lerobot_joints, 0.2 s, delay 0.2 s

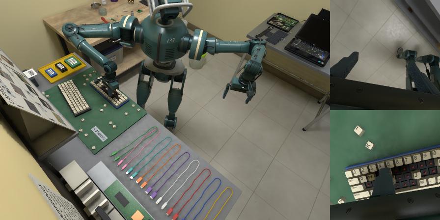R joints 99 66 -122 137 -115 75 -74, 328 -261 856, 16 -10 -98, -50 -87 1, 0. L joints 32 102 -16 109 105 -102 16, 322 471 1068, 0 0 -100, 0 -100 0, 110. Torso joints 373. Base. Camera 1074 210 1825, -60 -8 -80, -24 97 8
{"right_j1.pos": 99.5, "right_j2.pos": 65.8, "right_j3.pos": -121.8, "right_j4.pos": 137.1, "right_j5.pos": -115.3, "right_j6.pos": 74.5, "right_j7.pos": -74.2, "right_grip.pos": 0, "left_j1.pos": 32.0, "left_j2.pos": 101.6, "left_j3.pos": -15.6, "left_j4.pos": 109.1, "left_j5.pos": 105.2, "left_j6.pos": -102.4, "left_j7.pos": 16.0, "left_grip.pos": 100, "t1.pos": 372.6, "forward.pos": 0.0, "left.pos": 0.0, "turn_left.pos": 0.0}

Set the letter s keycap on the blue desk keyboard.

{"right_j1.pos": 96.6, "right_j2.pos": 44.1, "right_j3.pos": -114.1, "right_j4.pos": 131.4, "right_j5.pos": -105.7, "right_j6.pos": 81.1, "right_j7.pos": -32.6, "right_grip.pos": 24, "left_j1.pos": 32.2, "left_j2.pos": 101.7, "left_j3.pos": -15.9, "left_j4.pos": 109.2, "left_j5.pos": 105.2, "left_j6.pos": -102.3, "left_j7.pos": 16.0, "left_grip.pos": 100, "t1.pos": 373.7, "forward.pos": 0.0, "left.pos": 0.0, "turn_left.pos": 0.0}
